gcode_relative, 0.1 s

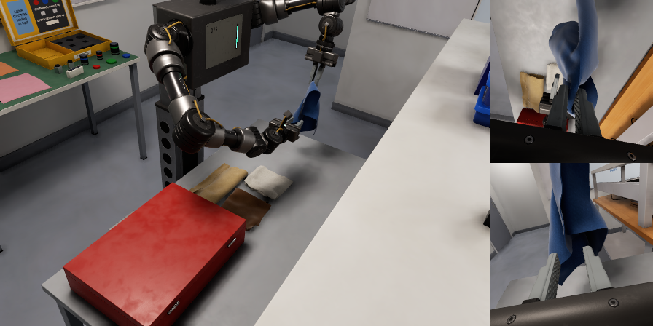R 469 41 206, -5 99 -8, 100 5 0, 32. L 470 135 341, 2 -31 -95, 100 5 0, 11. Base. Camera 1027 -1113 941, -45 66 -60, 80 60 7

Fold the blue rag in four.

T1 G91 G1 X-0.5 Y5.7 Z-0.1 A0.0 B0.0 C0.0 S28.7
T2 G91 G1 X0.0 Y0.0 Z0.0 A0.0 B0.0 C0.0 S5.3
